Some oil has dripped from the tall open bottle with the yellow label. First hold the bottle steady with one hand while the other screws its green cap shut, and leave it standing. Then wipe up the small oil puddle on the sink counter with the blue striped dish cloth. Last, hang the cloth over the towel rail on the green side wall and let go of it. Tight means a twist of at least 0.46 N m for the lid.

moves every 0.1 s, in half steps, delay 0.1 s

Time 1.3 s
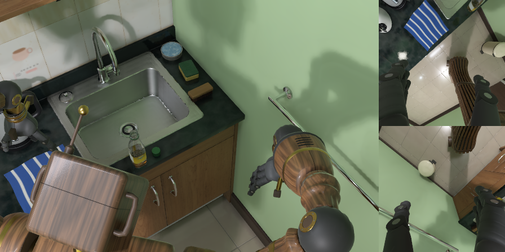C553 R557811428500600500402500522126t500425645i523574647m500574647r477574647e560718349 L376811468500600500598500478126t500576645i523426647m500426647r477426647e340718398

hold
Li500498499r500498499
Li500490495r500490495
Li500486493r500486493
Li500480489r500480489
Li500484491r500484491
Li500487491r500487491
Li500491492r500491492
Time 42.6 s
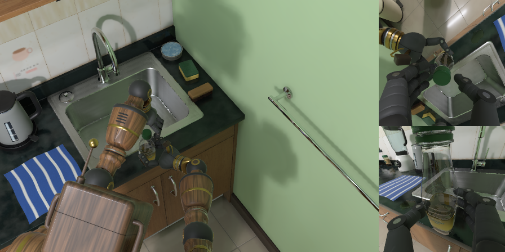C553 R451909530417521552553500585049t500467644i523532647m500534647r477534646e500868419 L453878529500600500400500508050t500534645i523467647m500467647r477467646e423840451

L500500500501404498500
Rt500527492i500486497m500483496r500482496 L500498500501408498500
L498498499500424500500
L498498499500444500500
L500500500500468500500
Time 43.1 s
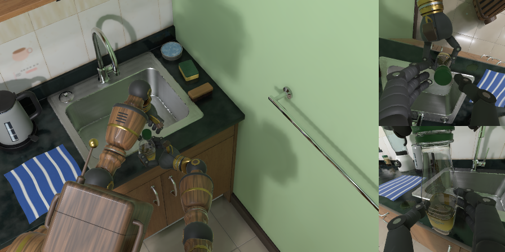C553 R451909530417521552553500585049t500467644i523532647m500534647r477534646e500868419 L453878529500600501429500429050t500534645i523467647m500467647r477467646e423840451

hold
hold
Lt500496500i500504500m500505500r500504500
Lt500495500i500505500r500505500
Li500505500m500505500
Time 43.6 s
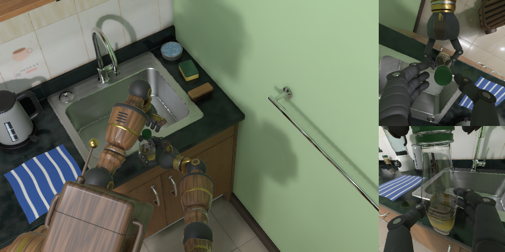C553 R451909530417521552553500585049t500467644i523532647m500534647r477534646e500868419 L453878529500600500440500420049t500534645i523467647m500467647r477467646e423839451

Lt500495500i500505500m500506500r500505500
Lt500495500i500505500m500506500r500505500
Lt500495500i500505500m500506500r500505500
Lt500501500i500505500m500506500r500505500
Li500505500m500506500r500505500
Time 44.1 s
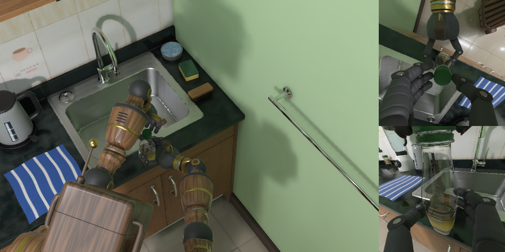C553 R451909530417521552553500585049t500467644i523532647m500534647r477534646e500868419 L453878529500600500440500420034t500528645i523475647m500476647r477474646e423839451

Li500505500m500501500r500505500
Li500505500r500505500
Li500505500r500505500
Li500505500r500505500
Li500505500r500505500
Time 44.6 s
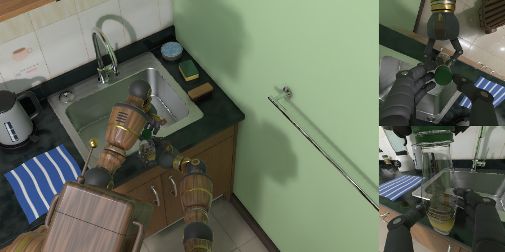C553 R451909530417521552553500585049t500467644i523532647m500534647r477534646e500868419 L453878529500600501440500420035t500530645i523482647m500477647r477481646e423839451

Li500505500r500505500
Li500505500r500505500
Li500505500r500505500
Li500506500r500505500
Li500503500r500505500
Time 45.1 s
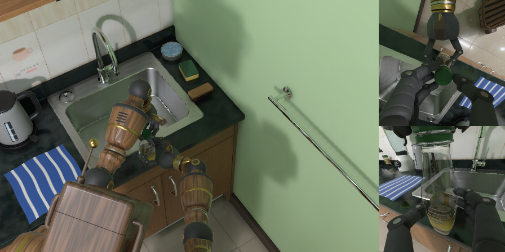C553 R451909530417521552553500585049t500467644i523532647m500534647r477534646e500868419 L453878529500600501440500420035t500530645i523488647m500477647r477488647e423839451

Li500500499r500505500
Lr500505500
Lt500491498i500506498m500506499r500503499
Lt500485496i500510497m500509497r500504497
Lr500504497
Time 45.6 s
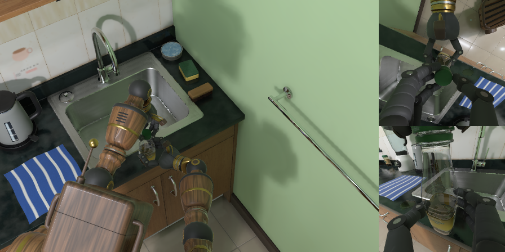C553 R451909530417521552553500585049t500467644i523532647m500534647r477534646e500868419 L453878529500600500440500420034t500530645i523489647m500478647r477494647e423839451

Lt500485495i500509497m500510497r500505497
Lt500482494i500509496m500512496r500505497
Lt500480493i500511496m500513496r500506498
Lt500477492i500512495m500515495r500506498
Lt500475490i500513494m500517494r500505498
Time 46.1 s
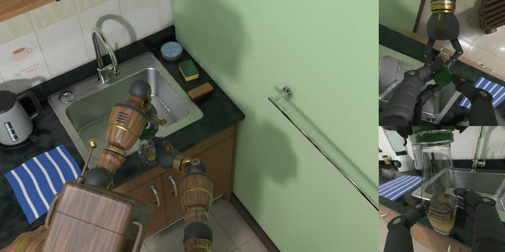C553 R451909530417521552554500584049t500467644i523532647m500534647r477534646e500868419 L453878529500600501440500420031t500527644i523493646m500478647r477498644e423839451

Lt500474489i500514493m500518494
L499498497500502500500t500472489i500516493m500520493r500506498
L501498498500512500500t500473489
L501498498500522500500
L501496498500528500500
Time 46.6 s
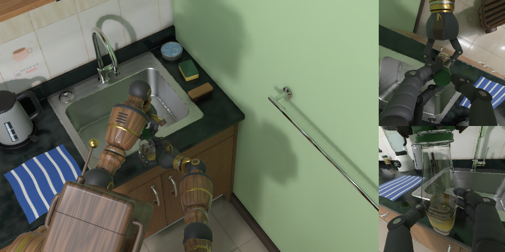C553 R451909530418521552554500584049t500467644i523532647m500534647r477534646e500868418 L453879529500600501437501422030t500525644i523494646m500478647r477500644e423840451

L501498498500530500500i500516492m500521493r500503499
L500498500500530500500
L500498500500528500500i500518491m500522492r500499500
L500496500500520500500
L501496498500514500500i500514493m500524491r500498501
